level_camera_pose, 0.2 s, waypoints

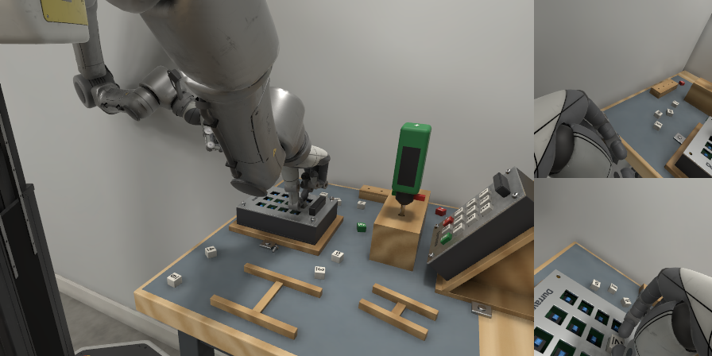R 70 289 617, 8 98 15, 53 -17 83, 2, tips 18 38 122, 19 64 124, 7 48 70, -11 46 61. L -95 250 819, 32 69 -65, -85 -9 -52, 3, tips 17 -36 122, 18 -65 124, 7 -47 81, -11 -44 71. Base. Camera 1230, 0 36 93, 100 -1 0
R517572404508598515553483583002t500500500i500500500m500500500r500500500 L476563455532569435415491448003t500500500i500500500m500500500r500500500 B500500500

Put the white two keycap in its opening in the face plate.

R518572404509599515553483583000t499501499i500499499r500500501 L476562455532569435415491448004t500501500r500500501
